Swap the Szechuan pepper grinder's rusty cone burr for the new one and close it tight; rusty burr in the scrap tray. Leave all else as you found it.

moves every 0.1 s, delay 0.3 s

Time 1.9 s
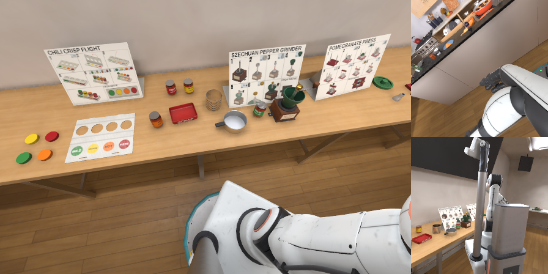C561 R670573283589544492472540413136t521485675i530648677m506649678r482650673l460647646e549524246 E528561

hold
B501498501
B504493505
B509485511
B514477516
B519470521
B523464526
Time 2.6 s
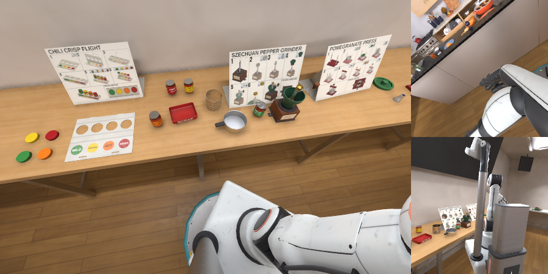C561 R670573283589544492473540413136t521485675i530648677m506649678r482650673l460647646e550524246 E528561

R501500500 B527459530
B529455533
B532450537
B535447539
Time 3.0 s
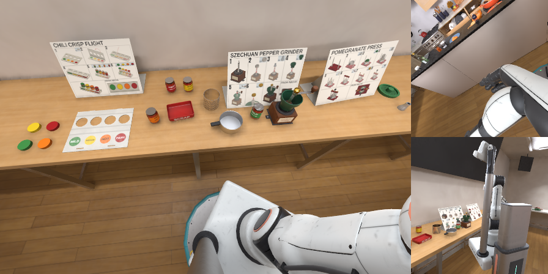C561 R670573283589544492473540413136t521485675i530648677m506649678r482650673l460647646e549524246 E528561

B537444541
B537443542
B538442543
B538441543
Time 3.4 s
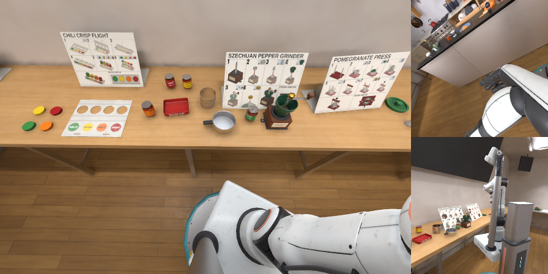C561 R670573283589544492473540413136t521485675i530648677m506649678r482650673l460647646e549524246 E528561

B537443541
B536444541
B534448538
B532452535
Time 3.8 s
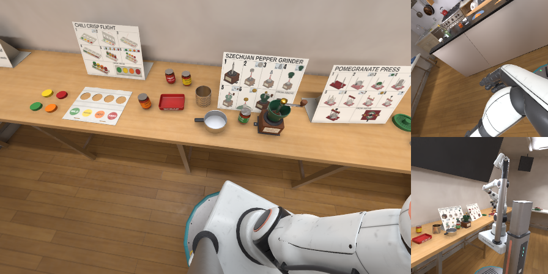C561 R670573283589544492472540413136t521484675i530648677m506649678r482650673l460647646e546524245 E528561

B528456532
B524462528
B520468524
B517474519
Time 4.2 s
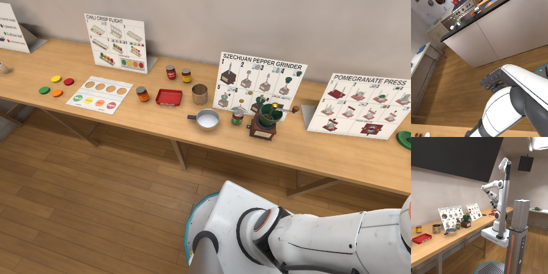C561 R670573283589544492472540413136t521484675i530648677m506649678r482650673l460647646e546524245 E528561

B512481513
B507489508
hold
hold
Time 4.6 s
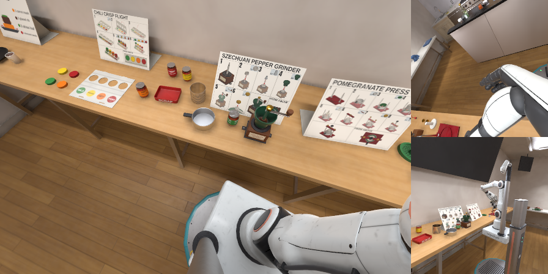C561 R670573283589544492472540413136t521484675i530648677m506649678r482650673l460647646e548524246 E528561

hold
hold
hold
E490496
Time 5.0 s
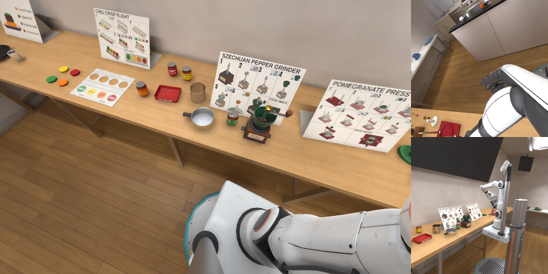C561 R670573283589544492472540413136t521484675i530648677m506649678r482650673l460647646e550524246 E528561

E465485
E433471
E409461
E404458
E420465
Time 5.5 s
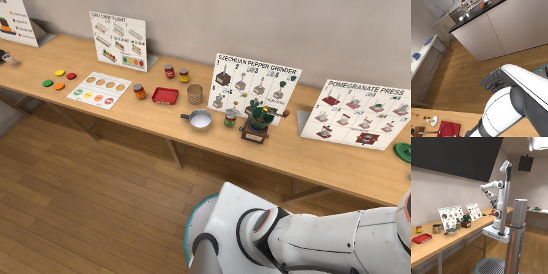C560 R667573290590544496476540412136t521484675i530648677m506649678r482650673l460647646e549524248 E525560

hold
hold
hold
hold
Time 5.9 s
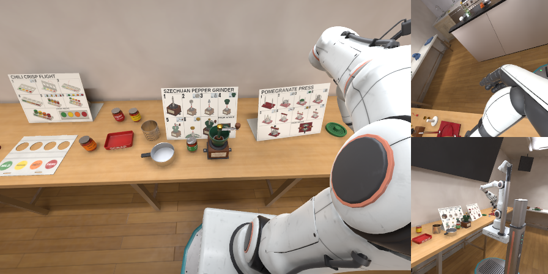C549 R631576350584544532514540409136t521484675i530648677m506649678r482650673l460647646e539527264 E502549

hold
hold
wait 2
Ri501500500r500495501
Ri502500500m501500500r500467498l501482507
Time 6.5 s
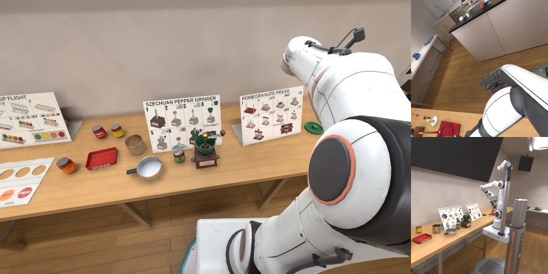C548 R625577356582544536518540410136t521484675i530648677m506649678r482650673l460647646e538528265 E499548

Ri503500500m502500500r502420471l506440504
Rm503500500r503418436l510413471
Rr503451429l507433437
Rr502489454l503473440
Rr501500483l500499468
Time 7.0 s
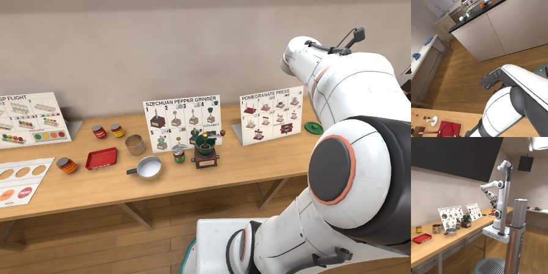C548 R625577356582544536518540410136t521484675i533648677m508649678r484569641l467582647e538528265 E499548

Ri501500500r500501496l501500494
R496501501500500501500t500504501i501493501m500496500r500500498l501501497
R486504506500501505500t500509501i500488501m500491500
R474507512499502508500t500511501i500486500m500488500
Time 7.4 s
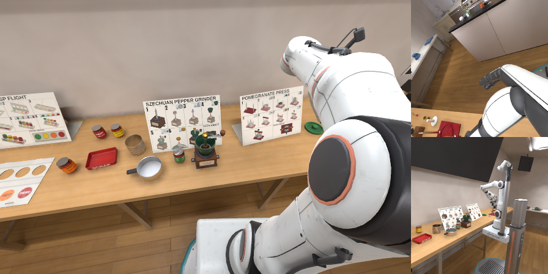C548 R625577356582544536518540410136t521484675i533648677m509649678r486557595l469555587e538528265 E499548

R463511518499503512500t500513500i500489500m500488500
R456513521499503514500t500512500i500488500m500488500
R452514520498503515500t500512500i500487500m500488500
R452514518498503514500t500513500i500488500m500488500
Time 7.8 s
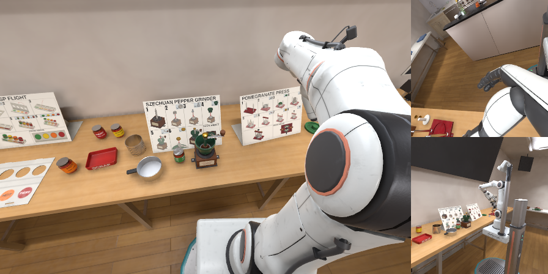C548 R617580360578552534512541410120t522495677i534633678m509638678r486558594l470556585e538528268 E499548

R451513517498502514500t500512500i500488500m500488500
R450512515498501514500t500511500i500488500m500488500
R451512513497501514500t500510500i500488500m500488500
R450512511497501514500t500510500i500488500m500488500
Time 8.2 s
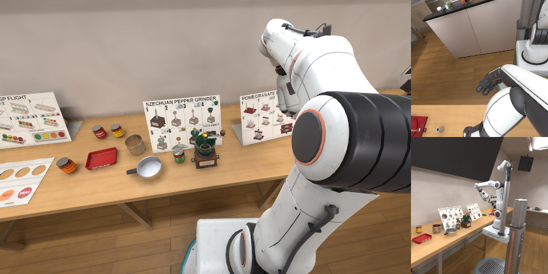C548 R592587369566570528498539408084t522513677i534616678m509621678r486557594l470556585e538530280 E499548

R449512510497501513500t500509500i500488500m500488500
R449511509497501513500t500509500i500495500m500488500
R449511508496501513500t500510500i500496500m500495500
R449511506496500513500t500509500m500495500
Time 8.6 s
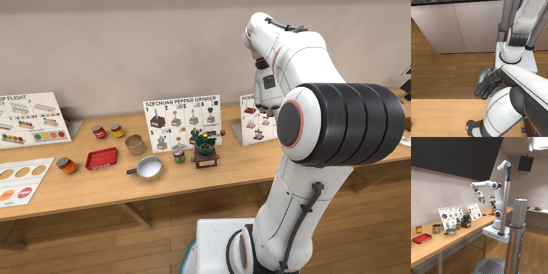C548 R570593373552582523489533406056t522526677i534600678m509605678r486557594l470556585e537532288 E499548

R448511504496500513500t500506499i500494499m500496499r500500499l500500499
R448511503496500513500t500499500i500499500m500499500r500499500
R449511502496500513500t500503500i500499500m500498500
R450511501495500513500t501515497i499494499m500493498r500500497l501500498
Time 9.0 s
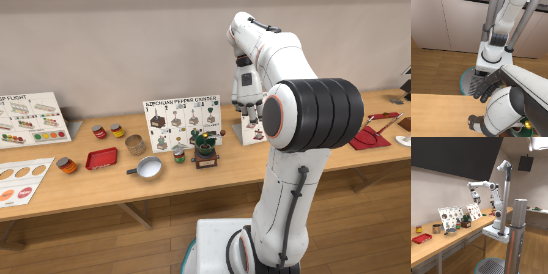C548 R550598376538591518483526405040t522536677i534596678m509598678r486557594l470556585e535534294 E499548

R448510499495500513500t500501500i500501500m501500500r500501500l501500500
R448510498495500512500m500502501r500500501l500500501
R449510497495500512500
R451512498495500512500
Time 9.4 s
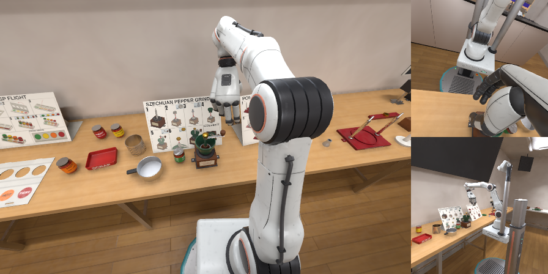C548 R523604376520598509478514403025t522545675i533591677m509592677r486557592l470556583e530538302 E499548

R457516500495500511500
R466519504497500509500
R480520508
R492517508500500503500
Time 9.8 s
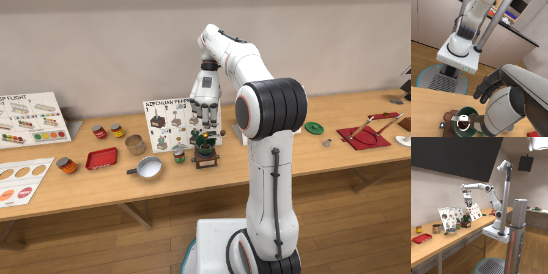C548 R501609376505600501477502403037t521537676i534596678m509596678r486557594l469556585e525542308 E499548

R499509505
hold
hold
hold
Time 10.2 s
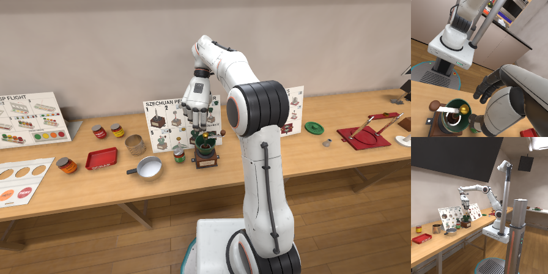C548 R495617379501600499477499403037t521537676i534596678m509596678r486557594l469556585e523546313 E499548

hold
hold
R502499498
hold
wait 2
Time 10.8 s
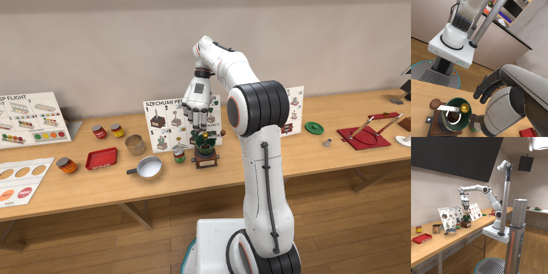C548 R495617379500600500477500403037t521537676i534596678m509596678r486557594l469556585e524545313 E499548

R503509497
R506519495
R507525494
R506524495
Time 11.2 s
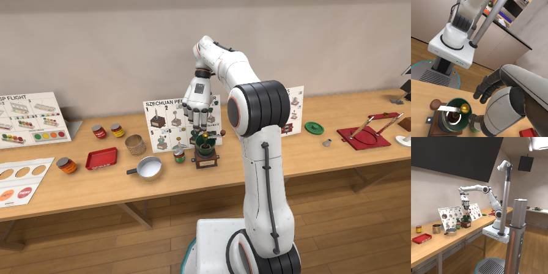C548 R496618378500600500477500403037t521537676i534596678m509596678r486557594l469556585e524545312 E499548

R504520496
R503514498
R502507498
hold
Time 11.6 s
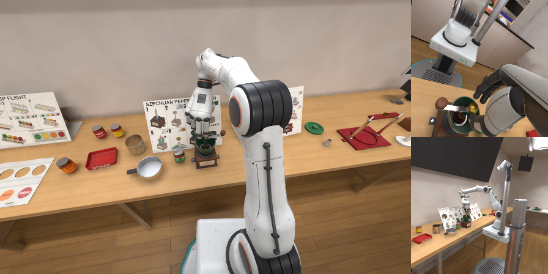C548 R498628377500600500477500403037t521537676i534596678m509596678r486557594l469556585e524545312 E499548

hold
hold
Rt500503500i500498500m500497500
Rt500508500i500492500m500491500
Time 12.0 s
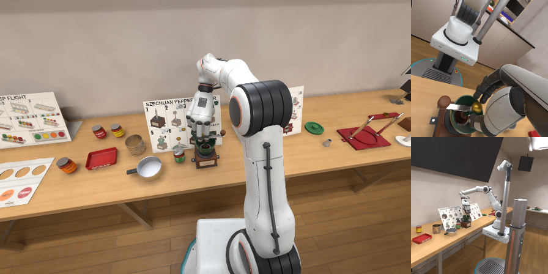C548 R498631376500600500477500403037t521537676i534596678m509596678r486557594l469556585e525545312 E499548

Rt500512500i500489500m500488499
Rt500502500i500499500m500498499
Rt501508498i499498499m500497498r500501497l501500498
Rt501516495i499495498m500493497r500500496l501501496
Rt502521493i499490497m500490496r500500496
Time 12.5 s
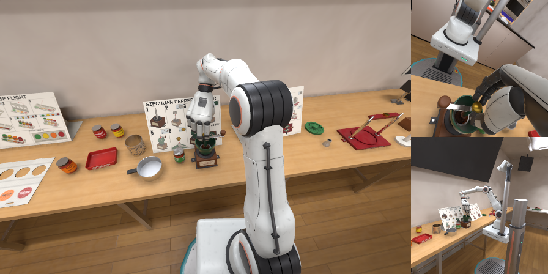C548 R498631376500600500477500403023t521544677i534588678m509588678r486557594l469556585e525545312 E499548

Rt501517495i499493498m500492497r500500496l501501496
Rt501519494m500491497r500500496l501501497
Rr500500496l501501497
Rr500501496l500501497
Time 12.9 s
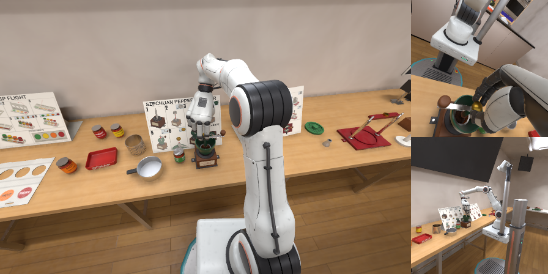C548 R498631376500600500477500403018t522547676i533586677m509587677r486557590l470557581e525545312 E499548

R501498499500497500500r500501496l500500497
R501498499500480500500r499501496l500501497
R501499498501463500500t501515495i499495498m499493497r499501496l500501497
R501499498501453499500t501514496i499496499m499494497l500501497
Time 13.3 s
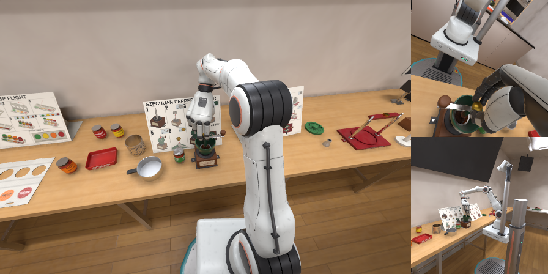C548 R498631376500600500478500403019t522546676i533586677m509587677r486558585l470558577e524545312 E499548

R501499499500449499500t501516495i499495498m500493497r500502498l500501498
R501499499500447499500t501519494i499494498m500493497
R502499498501446499500r500502499
R502498498501446499500r499502499
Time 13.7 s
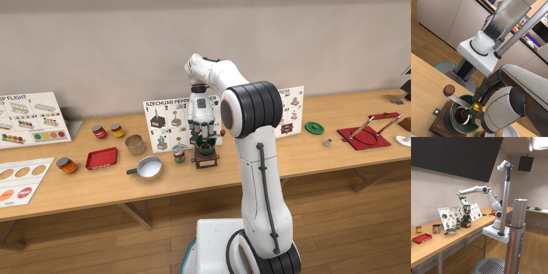C548 R498631376499600500533501406019t522546676i533586677m508586677r486558580l469559573e518545310 E499548

R502498499501447499500
R503498499501448499500
R503498499501446499500
R503498499501447499500
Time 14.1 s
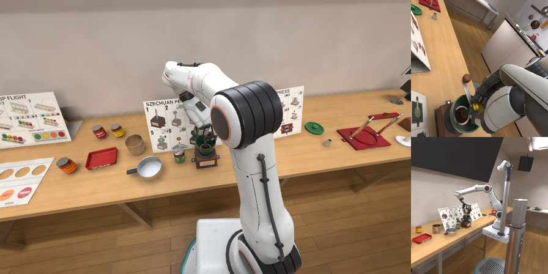C548 R498631377499600500591501459018t523546676i533585677m508586677r486561579l469560572e516538297 E499548

R504498499501446500500
R504499499501448501500
R504499499501449501500t499520493m500495498
R504499500502454501500
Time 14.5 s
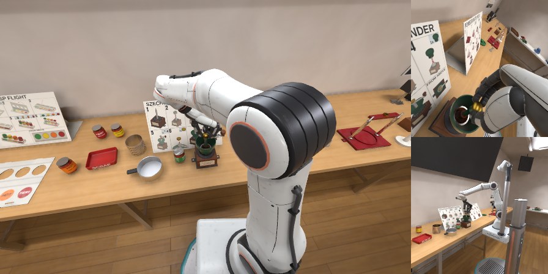C548 R498631377500600499592500538018t523546676i533585676m508585676r485561579l469560572e526530278 E499548

R503499500502460501500
R503499499501464502500
R503499500501469502500
R503499500501477502500t497519494
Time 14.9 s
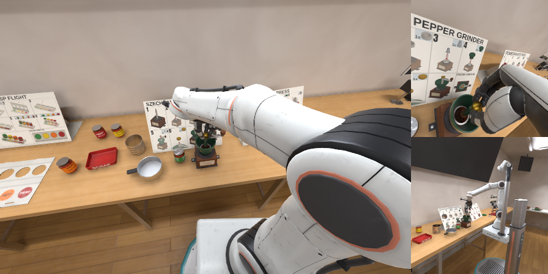C548 R498631377501600499543501590018t523546676i533585676m508585676r485561579l469560572e537528262 E499548

R503499500501481502500
R503499501500483501500
R503499501500483501500
R503499501500483501500
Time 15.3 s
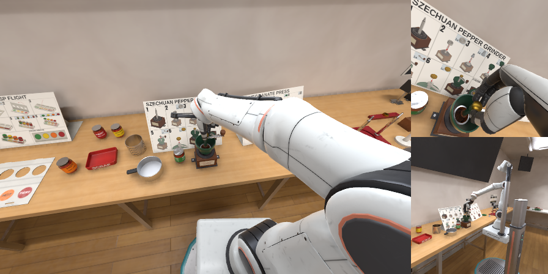C548 R497631376501600499505501600018t523546675i533586677m508585676r485561579l469560572e539528256 E499548

R503499501500482502500
R502499501500482502500
R502499501500483501500
R502499501500483501500
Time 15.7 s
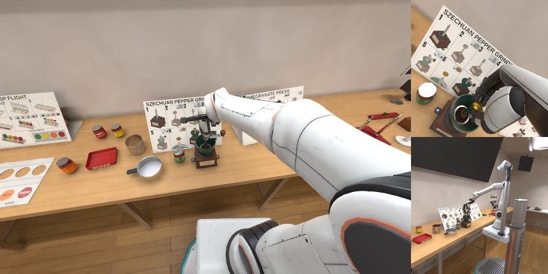C548 R498631376501600500475501597018t522547675i533586677m508586677r485561579l469560572e539528255 E499548

R502498501500483501500
R502498501500482502500
R502498502499480502500
R501498502499476501500
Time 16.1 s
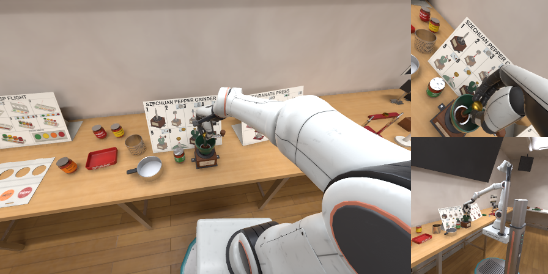C548 R498631376501600500453500588018t522547675i533586677m508586677r485561579l469560572e538528256 E499548

R501498502500474501500
R501498502500473501500
R501498502499468501500
R500498502499462501500
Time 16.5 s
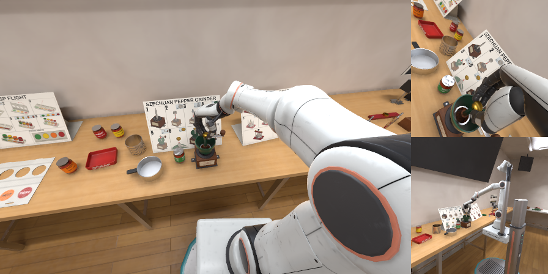C548 R498631376501600500424501565018t522547675i533586677m508586677r485561579l469560572e536528265 E499548

R500497502499457501500
R500497501498452501500
R500497501498449501500
R500497501498449500500
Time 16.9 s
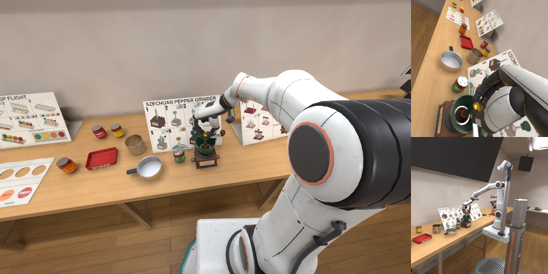C548 R498631376501600502402500518018t521547675i533586677m508586677r485561579l469560572e536530281 E499548

R499497501498457500500
R499497500498476499500
R499497500498492499500
hold
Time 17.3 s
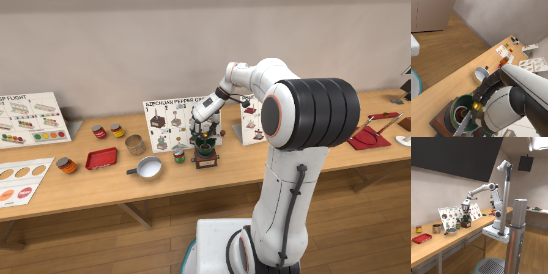C548 R498631376500600502416501446018t521547675i533586677m508587677r485561579l469560572e533537301 E499548

hold
Rt499511497i499495499m500495499
R500497499500502500500t500503500i500499500m500499500
Rt500499500i500501500m500501500
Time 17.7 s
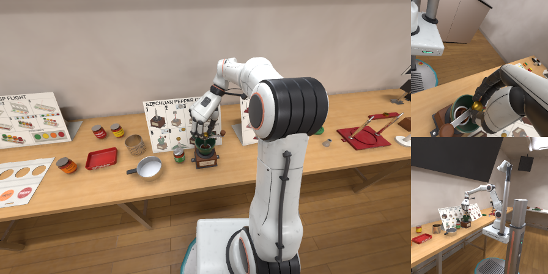C548 R498631376500600500425500434018t521547675i533586677m508587677r485561579l469560572e532539303 E499548

Rt500499500i500502500m500502500
R500498499500502500500t500499499i500502499m500502499
R500499499500506500500t500499500i500502500m500502500
R500499499500523500500t500498499i500503500m500503500
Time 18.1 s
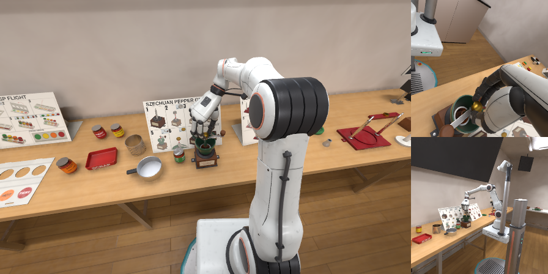C548 R498631377500600500424500435022t521545676i533588677m508588678r485561579l469560572e532538303 E499548

R501499499500542500500t500498499
R502498498501550500500i500501500
R501498499501552500500t500499500m500501500r500500501l500500501
R501498499502549500500t500498501i500501500m500502500r501499502l499499502
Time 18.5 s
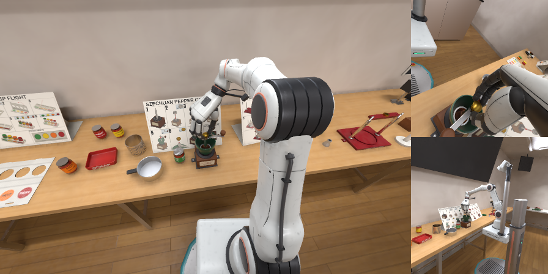C548 R498631377501600499410500455027t521543675i533591677m508591677r485561579l469560572e534535296 E499548

R501499499502544500500i500502500r501497509l500497507
R501499498503539500500t501498501i500502501m501502500r501498506l500498505
R501499499503533500500i500502501r500496506l502498507
R501498499502527500500r499499507l502499505
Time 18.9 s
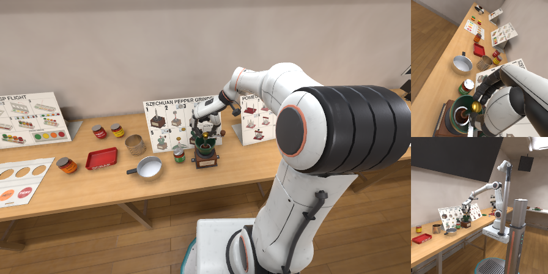C548 R498631377501600498404502529031t521540675i533592677m508593677r486560581l468559574e536529276 E499548

R501499499501525499500l502498504
R501500499502524499500l500500502
R501499499502522499500l500500502
R501499499501520499500t500499500r500500501
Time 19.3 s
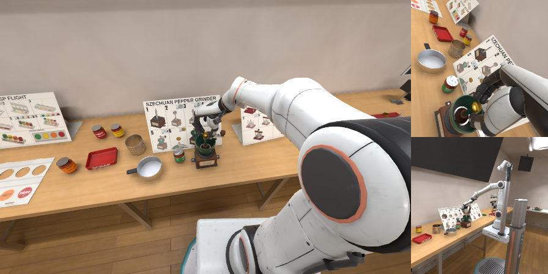C548 R498631377500600498428501570034t521539676i533594678m509594677r486556591l470556582e537528263 E499548

R501499499501518499500
R501500499501518499500
R501499499501518499500
R501500500500517499500
